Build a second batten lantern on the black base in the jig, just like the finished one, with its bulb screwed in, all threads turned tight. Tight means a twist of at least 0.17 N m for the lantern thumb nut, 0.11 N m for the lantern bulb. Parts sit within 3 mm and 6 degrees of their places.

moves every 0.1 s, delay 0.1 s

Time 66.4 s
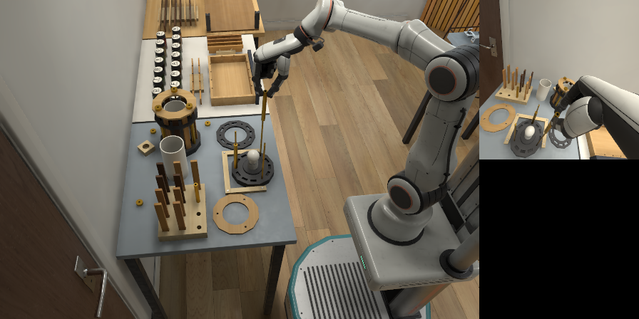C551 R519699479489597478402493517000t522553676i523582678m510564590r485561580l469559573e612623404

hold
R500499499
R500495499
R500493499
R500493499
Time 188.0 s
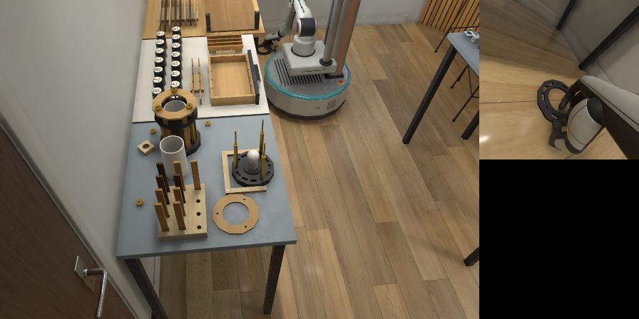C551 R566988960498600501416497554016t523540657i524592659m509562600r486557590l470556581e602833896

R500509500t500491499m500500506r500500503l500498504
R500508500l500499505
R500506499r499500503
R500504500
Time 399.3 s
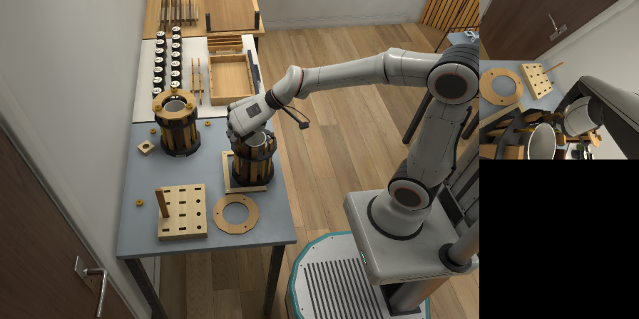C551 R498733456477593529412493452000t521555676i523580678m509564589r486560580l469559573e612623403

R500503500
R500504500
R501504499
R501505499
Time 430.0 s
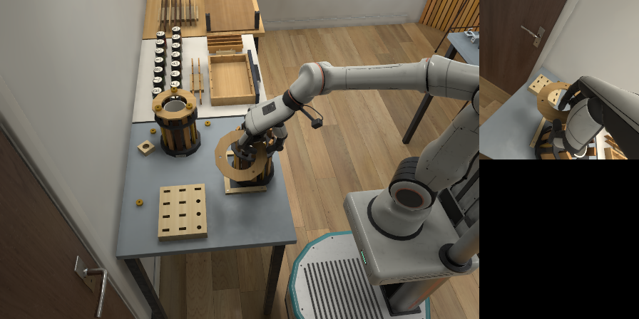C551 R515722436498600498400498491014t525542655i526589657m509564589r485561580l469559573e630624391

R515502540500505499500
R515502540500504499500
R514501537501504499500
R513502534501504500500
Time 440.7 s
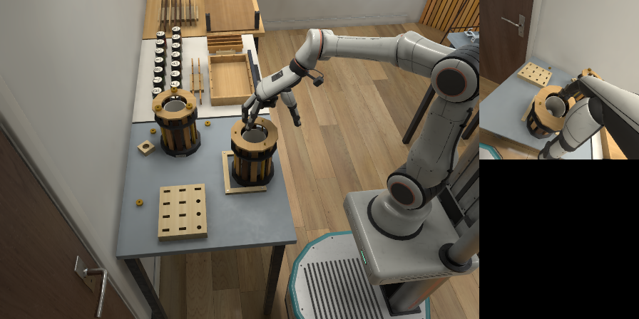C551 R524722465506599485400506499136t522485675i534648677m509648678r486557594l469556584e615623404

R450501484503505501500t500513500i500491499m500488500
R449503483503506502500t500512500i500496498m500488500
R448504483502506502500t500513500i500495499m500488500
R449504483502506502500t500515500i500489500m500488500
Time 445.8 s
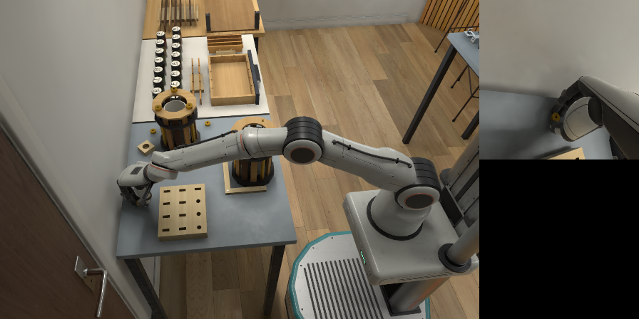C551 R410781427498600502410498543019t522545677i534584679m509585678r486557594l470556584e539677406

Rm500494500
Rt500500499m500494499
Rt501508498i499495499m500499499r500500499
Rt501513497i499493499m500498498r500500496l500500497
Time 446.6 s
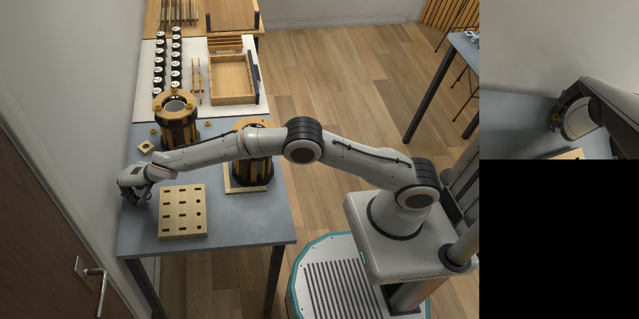C551 R410781427498600502410498543015t521546677i534583679m509582678r486557590l470556581e539677406

Rr500500496l501501497
R502496500500499500500t501512497r500501496l500501497
R509481502500497500500r500501496l500501497
R518464504500495500500
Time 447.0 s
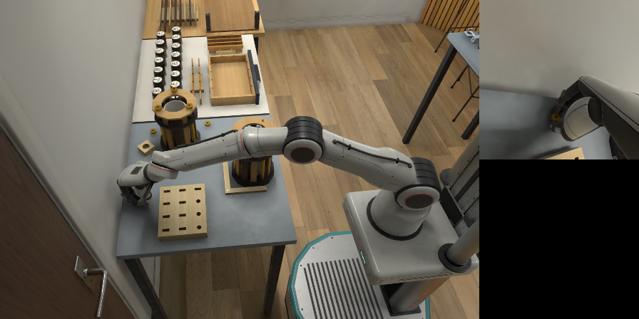C551 R410780427499600502409498542015t521546677i534583679m509581678r486557585l470557576e539677406

R530458506500492500500i498492497r499501497l500501497
R538465507499489500500t501513497i498491497m500495498r499501497
R542469508499488499500t501514497l500501498
R542469509499488499500t502514496r500502498l500501499
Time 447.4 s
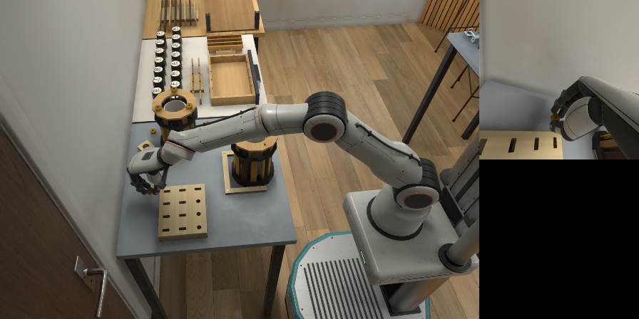C551 R423765430497600502405497530014t521546677i534582679m509581678r486558581l469558573e550659408

R543468509499487498500
R542469509499487498500
R542468508499487498500t501514496i498491497r499502499
R543468508499487498500
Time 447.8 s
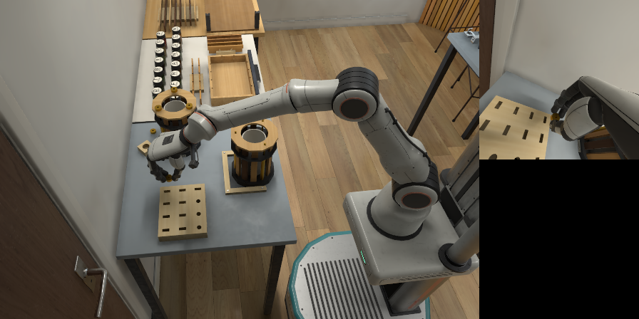C551 R441751434497600502401497511014t522546677i534582679m509581678r486560580l469559572e565643411

R544469508499487499500
R544470508498487499500
R545472509498487498500
R546475509499486498500
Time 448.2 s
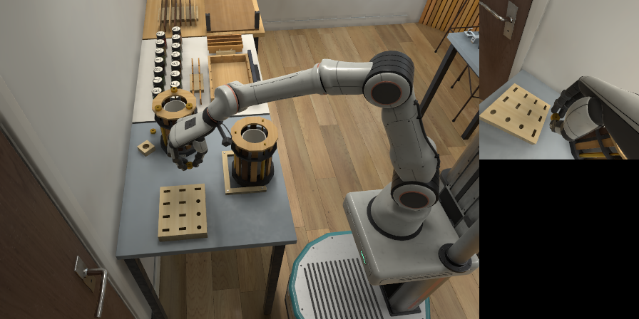C551 R459738438497600501400497492014t521546677i534582679m509581678r485561579l469559572e581633411

R547478509499486498500
R548480509499486498500
R549482510499485498500
R550484510499485498500
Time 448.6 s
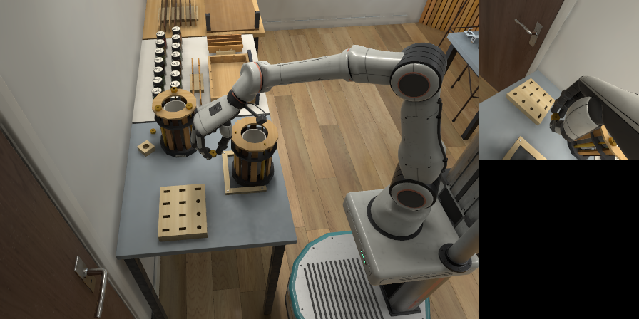C551 R479729443497600501404497472014t521546677i534582679m509581678r485561579l469559572e595627410

R550484510499485498500
R550485509499485497500
R551485510499485497500
R549486510499485497500
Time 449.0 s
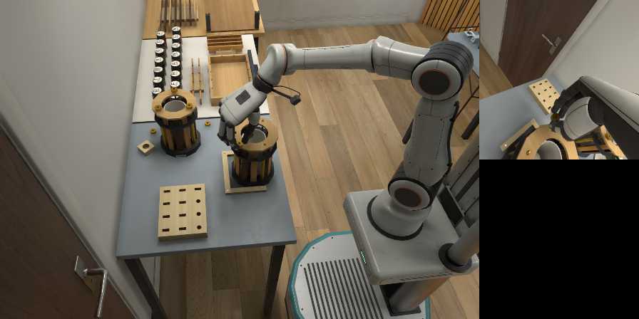C551 R498723447497600501411497454014t521546677i534582679m509581678r485561579l469559572e606625408

R544488509499486498500
R535492506499489497500
R523500504499493497500
R512506502499496497500
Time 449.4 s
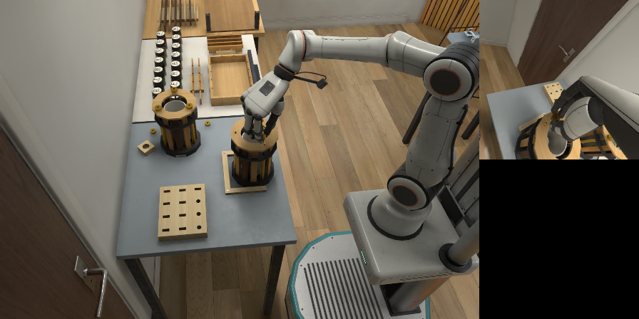C551 R516718451497600500422497437014t521546677i534582679m509581678r485561579l469559572e612624406

R505509501
R501508500
hold
hold
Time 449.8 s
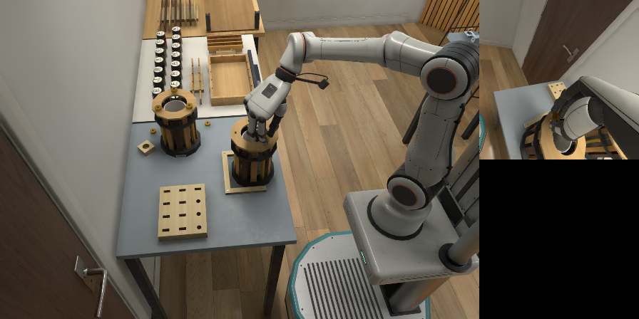C551 R519722451499600499424499435014t521546677i534582679m509581678r485561579l469559572e611624407

R501499500t502513496i498490496
hold
hold
hold
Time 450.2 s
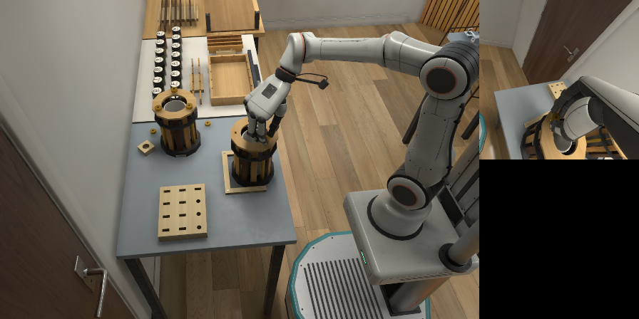C551 R519722451499600499424499435014t522546677i534582678m509581678r485561579l469559572e610624407

hold
hold
R500500499
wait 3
R499503500
R498506499
R499507499
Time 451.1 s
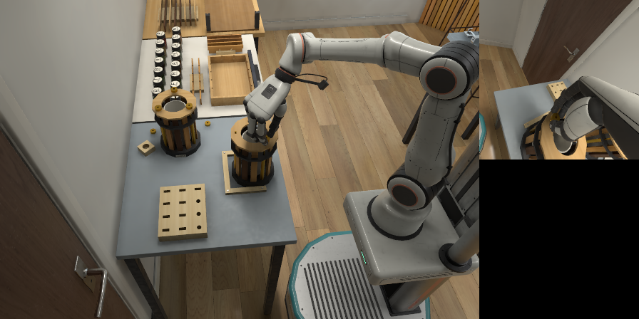C551 R519723451499600499424499435014t522546677i534582678m509581678r485561579l469559572e610624408

R500505499
R501505500
R501505500500501501500
R500503500500508501500
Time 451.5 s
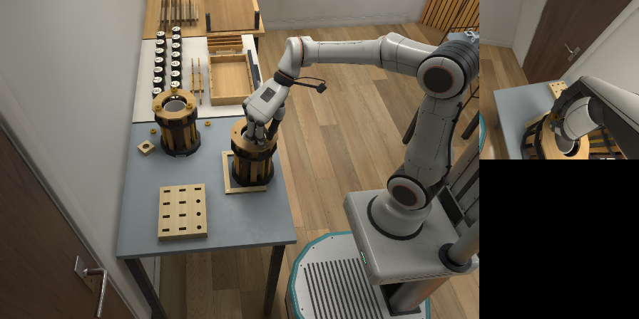C551 R519726451499600499424499435014t522546677i534582678m509581678r485561579l469559572e609624408

R500500500500516500500
R501500499500519500500
R501500499501519500500
R501500500501519501500
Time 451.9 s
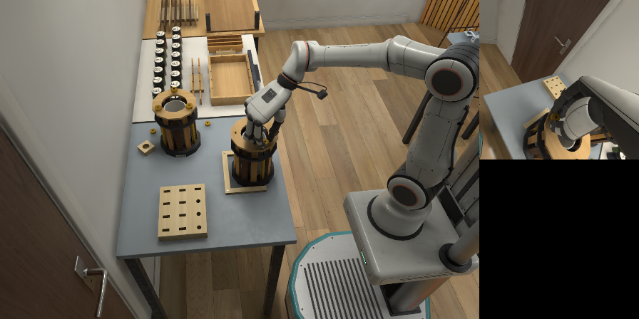C551 R519726451499600499413499450014t522546677i534581678m509581678r485561579l469559572e613623405

R501500500500519501500
R501500499500519500500
R500500499501519500500
R500500499501519500500
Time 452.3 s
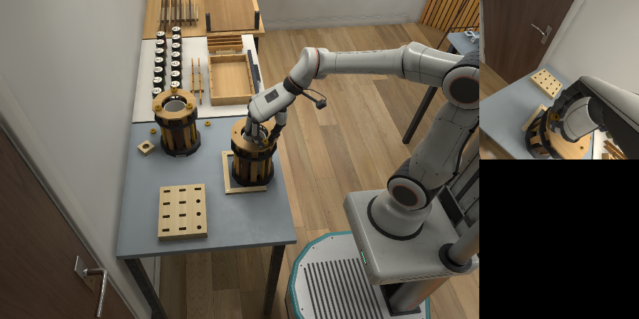C551 R519726451499600499403499478014t521546677i535581678m509581678r485561579l469559572e620623398

R501500499501518501500
R500500499501512501500
R500500499
hold
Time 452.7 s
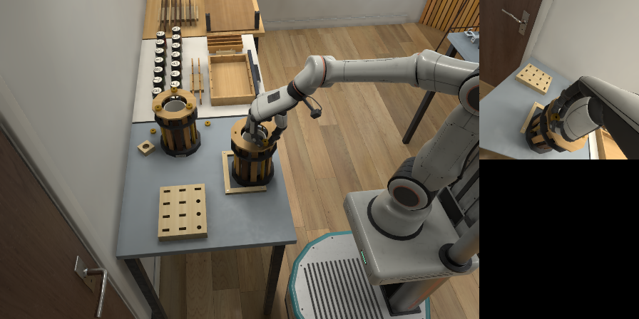C551 R519726451498600500400498502014t521546677i534581678m509581678r485561579l469559572e625623393

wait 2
Rt501507499i499495499m500498500
Rt500499500i500499500m500499500
Ri500501500m500501500
Rt500499500i500502500m500502500
Rt500499500i500503500m500503500
Rt500498500i500503500m500503500
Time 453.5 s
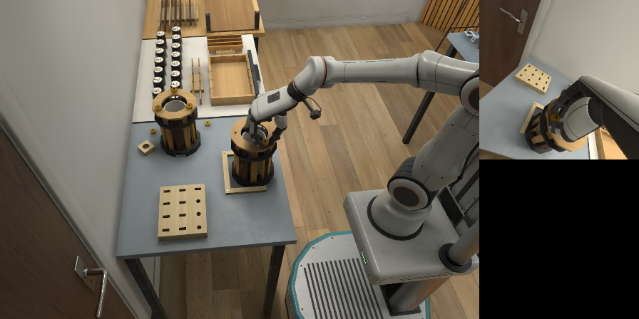C551 R519726451498600500400498502018t521544677i535583678m509582678r485561579l469559572e626623393

R500500500t501495500i500507500m500509500r500498505l501497503
Rt501496500i499506500m500507500l501497505
Rt501500500r500497510l501497508
Rt500503500l501499506
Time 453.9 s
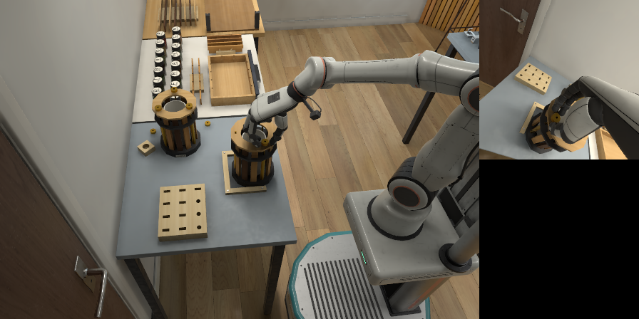C551 R519726451498600500400498502029t521539677i535589678m509590678r486559583l469557575e626623393

R501500506500500499500r500500505
R502502515500500498500r500500503l501500502
R499502517500500498500r500500503l500500503
R494501510
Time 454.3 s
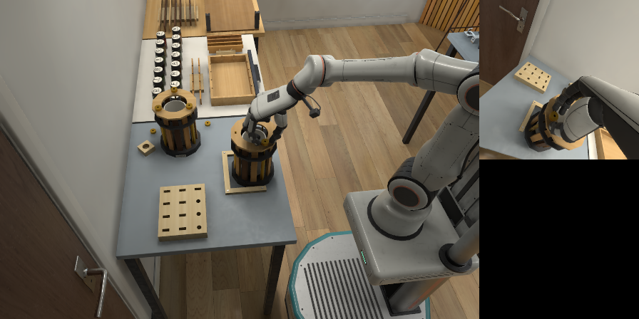C551 R519727454500600500400500502027t522542677i534591678m509591678r486558590l470556581e624623394

R493500491r500499502l500500502
R495499468l501500501
R503499462501500500500
R513500475t505504499
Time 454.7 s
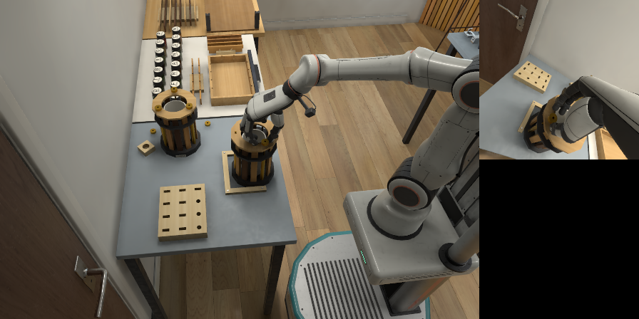C551 R517727451501600500400501502031t517538677i534591678m509591678r486557593l469556584e624623394

R515500505
R510500534
R499500540m499497499
R489501522
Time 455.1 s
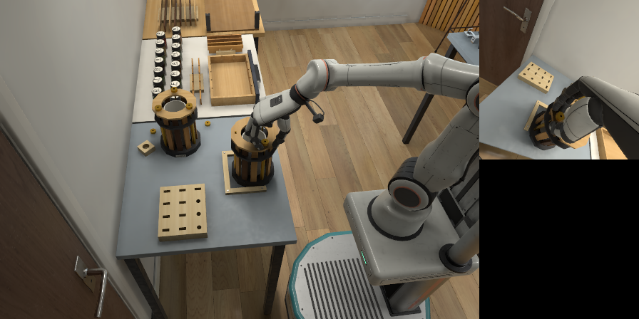C551 R521727451500600501400500502029t522543676i534591678m510594679r486557593l470556584e627623392

R486500493i499496499
R490499467
R501499462t499500500
R513499475t504504500
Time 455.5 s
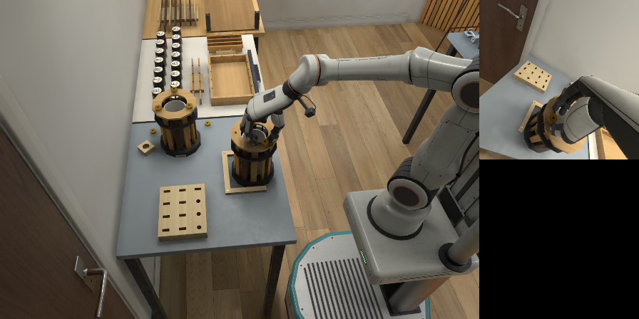C551 R517727451501600501400501502031t518538677i534590678m509591678r486557593l470556584e624623394

R516499505t501502500
R510500534
R499501540i500501500
R489501523
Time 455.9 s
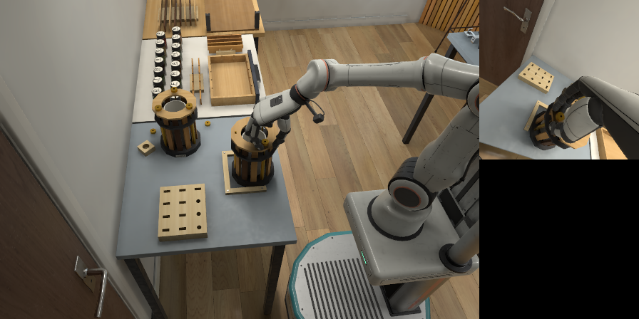C551 R521727451500600501400500502029t521542677i534591678m509594679r486557593l470556584e627623392

R486500494i499496499
R491499467i500499500
R502499463
R513499476
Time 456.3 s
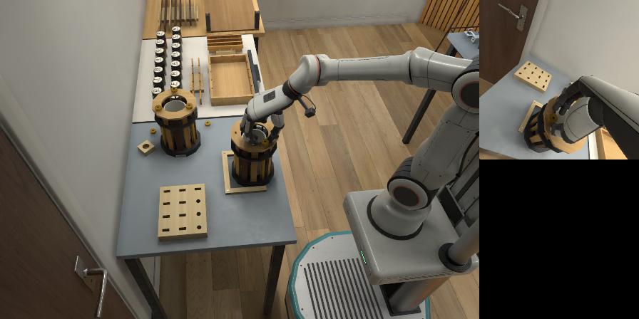C551 R517727451501600500400501502031t517538677i533590678m509591678r486557593l470556584e624623394

R515500504
R510500534
R499500540
R489501523
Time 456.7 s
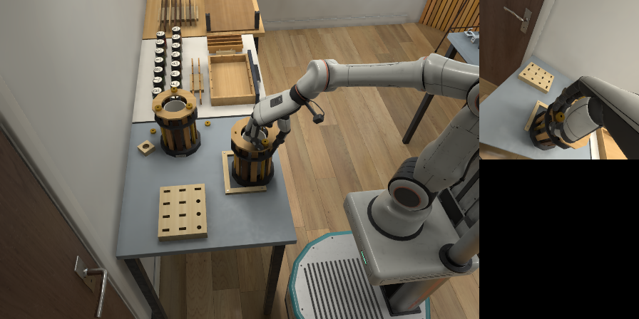C551 R521727451500600501400500502029t521542677i534591678m509595679r486557593l470556584e627623392

R486500494i499496499
R490500467
R501499463
R513499475
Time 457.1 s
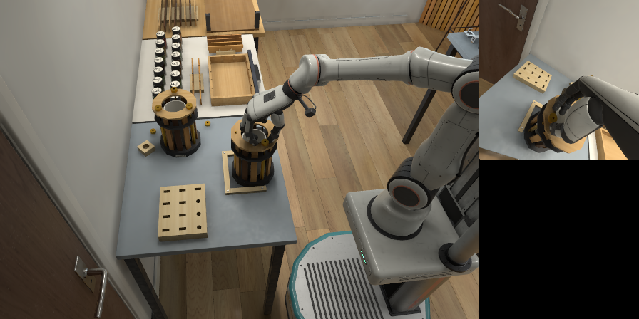C551 R517727453501600500400501502028t519541677i534590678m509591678r486557593l470556584e624623394

R516499505
R510500534
R499501541
R488501523m500495498
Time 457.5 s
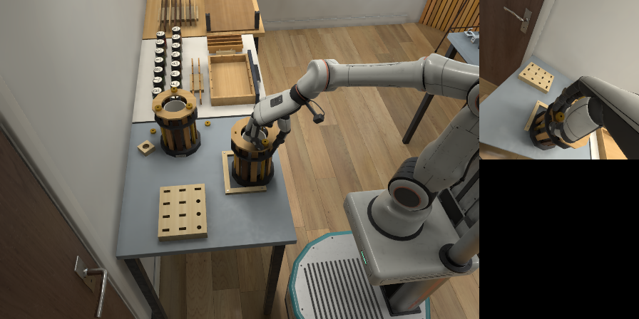C551 R521727451500600501400500502029t521542677i534591678m509595679r486557593l470556584e627623392

R486500494m500499500
R491499467
R502499463
R513499476
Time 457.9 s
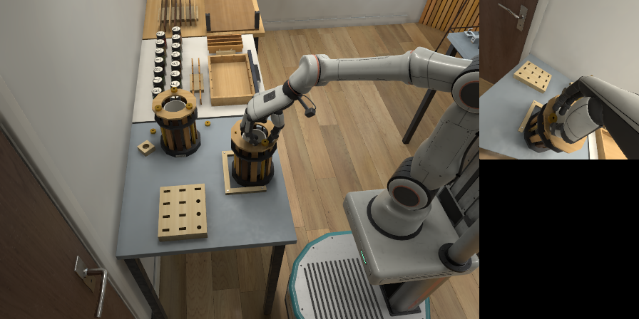C551 R517727453501600500400501502028t519541677i534590678m509590678r486557593l470556584e624623394

R515500505
R510500534
R499501540
R488501523m500495498
